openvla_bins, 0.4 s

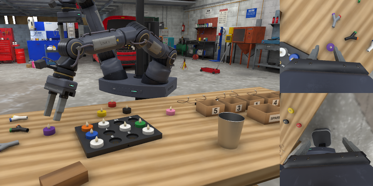R -330 -264 974, 0 96 28, -90 -12 42, 110. L -282 70 650, -26 97 -5, -78 -17 61, 50. Camera 318, 0 -96 -28

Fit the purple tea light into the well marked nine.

128 128 128 128 128 128 255 117 134 134 125 131 133 115
